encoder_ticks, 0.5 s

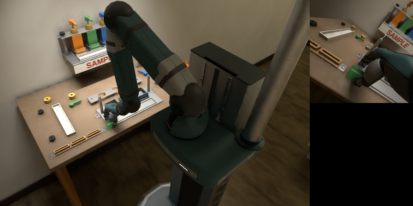R joints 80 53 138 -54 14, 153 -392 862, 16 -9 -98, -2 -100 9, 47, tips 15 16 125, 22 76 125, 4 80 126. Torso joints 750. Base. Camera 480 366 1720, -46 -58 -67, -79 61 2
2957,2650,3617,1433,2204,47,15,16,125,22,76,125,4,80,126,750,0,0,2048

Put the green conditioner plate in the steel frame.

2952,2670,3633,1373,2208,40,15,15,125,22,67,125,4,73,126,750,0,0,2048
